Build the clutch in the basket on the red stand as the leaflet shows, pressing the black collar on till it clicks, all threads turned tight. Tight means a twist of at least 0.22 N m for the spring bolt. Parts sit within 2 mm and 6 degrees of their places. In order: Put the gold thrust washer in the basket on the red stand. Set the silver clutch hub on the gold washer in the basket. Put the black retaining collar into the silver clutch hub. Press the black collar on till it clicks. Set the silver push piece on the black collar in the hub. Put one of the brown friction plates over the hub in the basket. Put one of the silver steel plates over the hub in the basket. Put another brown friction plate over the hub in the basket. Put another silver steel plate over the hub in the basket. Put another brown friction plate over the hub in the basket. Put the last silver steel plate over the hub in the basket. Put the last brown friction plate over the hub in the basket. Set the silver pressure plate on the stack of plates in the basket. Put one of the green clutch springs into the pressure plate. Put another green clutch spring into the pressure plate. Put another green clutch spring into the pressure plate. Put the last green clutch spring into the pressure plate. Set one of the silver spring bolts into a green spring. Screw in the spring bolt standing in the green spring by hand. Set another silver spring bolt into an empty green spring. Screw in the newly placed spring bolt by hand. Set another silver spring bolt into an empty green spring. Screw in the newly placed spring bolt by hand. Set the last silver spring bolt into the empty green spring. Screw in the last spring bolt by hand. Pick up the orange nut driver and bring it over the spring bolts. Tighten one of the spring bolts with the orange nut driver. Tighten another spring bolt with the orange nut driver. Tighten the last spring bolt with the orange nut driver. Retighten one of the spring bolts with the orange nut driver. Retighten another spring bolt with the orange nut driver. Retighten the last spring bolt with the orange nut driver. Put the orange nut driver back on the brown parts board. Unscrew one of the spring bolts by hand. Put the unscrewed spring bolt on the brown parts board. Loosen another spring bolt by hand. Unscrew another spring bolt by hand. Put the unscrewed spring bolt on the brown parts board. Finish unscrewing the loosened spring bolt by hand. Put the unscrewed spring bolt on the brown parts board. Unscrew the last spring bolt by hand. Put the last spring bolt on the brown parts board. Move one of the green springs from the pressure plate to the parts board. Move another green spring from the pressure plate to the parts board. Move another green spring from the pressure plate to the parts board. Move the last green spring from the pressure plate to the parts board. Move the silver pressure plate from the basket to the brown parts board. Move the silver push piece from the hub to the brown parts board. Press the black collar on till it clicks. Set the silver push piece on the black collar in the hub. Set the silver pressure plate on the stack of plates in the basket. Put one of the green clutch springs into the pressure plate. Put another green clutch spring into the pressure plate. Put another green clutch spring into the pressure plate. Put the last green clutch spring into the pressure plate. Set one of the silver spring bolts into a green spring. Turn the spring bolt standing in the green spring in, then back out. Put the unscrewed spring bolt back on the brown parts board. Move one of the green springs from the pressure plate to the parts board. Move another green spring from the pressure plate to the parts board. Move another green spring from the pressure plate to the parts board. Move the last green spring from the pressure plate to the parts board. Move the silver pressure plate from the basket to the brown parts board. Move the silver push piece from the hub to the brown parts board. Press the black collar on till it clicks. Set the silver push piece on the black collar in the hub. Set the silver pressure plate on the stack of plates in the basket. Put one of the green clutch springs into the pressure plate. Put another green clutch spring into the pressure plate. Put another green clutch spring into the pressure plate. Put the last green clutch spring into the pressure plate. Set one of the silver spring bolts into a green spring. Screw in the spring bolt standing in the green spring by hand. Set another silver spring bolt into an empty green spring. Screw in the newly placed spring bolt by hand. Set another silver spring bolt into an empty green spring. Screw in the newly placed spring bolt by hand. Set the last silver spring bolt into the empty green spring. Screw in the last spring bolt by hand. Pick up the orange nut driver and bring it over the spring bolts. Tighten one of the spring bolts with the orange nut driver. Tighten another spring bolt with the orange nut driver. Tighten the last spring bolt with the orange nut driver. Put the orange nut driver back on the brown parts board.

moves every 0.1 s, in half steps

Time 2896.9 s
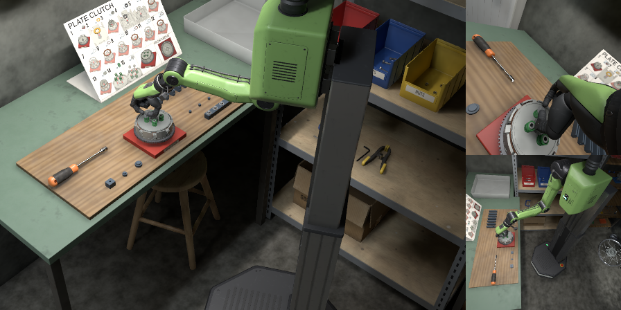C543 R445833657500600500408500539002t520534606i519558608m506544569r490541561e540789634

Rt498507498i501491497
hold
Rt498507497
Rt498508497i502492496
Rt497508496
Ri503491496
